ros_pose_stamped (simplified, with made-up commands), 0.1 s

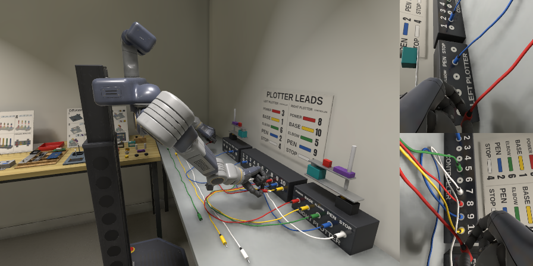R 466 -353 73, 65 -37 -66, 65 72 24, 1, tips 19 35 107, 18 58 108, 7 45 63, -10 43 56, -22 42 51. L 492 268 69, 51 30 -81, -48 87 2, 1, tips 17 -35 106, 18 -57 108, 6 -45 63, -10 -43 56, -22 -42 51. Base. Camera 41 -918 486, 28 92 -27, 95 -30 -1
right_pose: {position: {x: 0.4660, y: -0.3528, z: 0.0727}, orientation: {x: 0.374, y: 0.832, z: -0.039, w: 0.409}}
right_gripper: {position: 0.0010}
right_thumb: {thumb_x: 0.0187, thumb_y: 0.0355, thumb_z: 0.1065}
right_index: {index_x: 0.0184, index_y: 0.0575, index_z: 0.1079}
right_middle: {middle_x: 0.0065, middle_y: 0.0454, middle_z: 0.0625}
right_ring: {ring_x: -0.0104, ring_y: 0.0433, ring_z: 0.0561}
right_little: {little_x: -0.0223, little_y: 0.0419, little_z: 0.0511}
left_pose: {position: {x: 0.4922, y: 0.2677, z: 0.0693}, orientation: {x: -0.235, y: 0.921, z: 0.088, w: 0.299}}
left_gripper: {position: 0.0014}
left_thumb: {thumb_x: 0.0175, thumb_y: -0.0349, thumb_z: 0.1061}
left_index: {index_x: 0.0183, index_y: -0.0574, index_z: 0.1081}
left_middle: {middle_x: 0.0064, middle_y: -0.0451, middle_z: 0.0630}
left_ring: {ring_x: -0.0105, ring_y: -0.0429, ring_z: 0.0556}
left_little: {little_x: -0.0221, little_y: -0.0420, little_z: 0.0510}
base: {forward: 0.0000, left: 0.0000, turn_left: 0.000}

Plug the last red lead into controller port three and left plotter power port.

right_pose: {position: {x: 0.4720, y: -0.3208, z: 0.0735}, orientation: {x: 0.326, y: 0.863, z: -0.002, w: 0.387}}
right_gripper: {position: 0.0000}
right_thumb: {thumb_x: 0.0197, thumb_y: 0.0495, thumb_z: 0.0975}
right_index: {index_x: 0.0214, index_y: 0.0445, index_z: 0.0999}
right_middle: {middle_x: 0.0066, middle_y: 0.0453, middle_z: 0.0626}
right_ring: {ring_x: -0.0105, ring_y: 0.0434, ring_z: 0.0552}
right_little: {little_x: -0.0214, little_y: 0.0416, little_z: 0.0508}
left_pose: {position: {x: 0.4944, y: 0.2607, z: 0.0687}, orientation: {x: -0.192, y: 0.932, z: 0.081, w: 0.296}}
left_gripper: {position: 0.0000}
left_thumb: {thumb_x: 0.0187, thumb_y: -0.0440, thumb_z: 0.1009}
left_index: {index_x: 0.0199, index_y: -0.0483, index_z: 0.1030}
left_middle: {middle_x: 0.0064, middle_y: -0.0444, middle_z: 0.0630}
left_ring: {ring_x: -0.0107, ring_y: -0.0431, ring_z: 0.0552}
left_little: {little_x: -0.0217, little_y: -0.0420, little_z: 0.0511}
base: {forward: 0.0001, left: -0.0001, turn_left: 0.000}
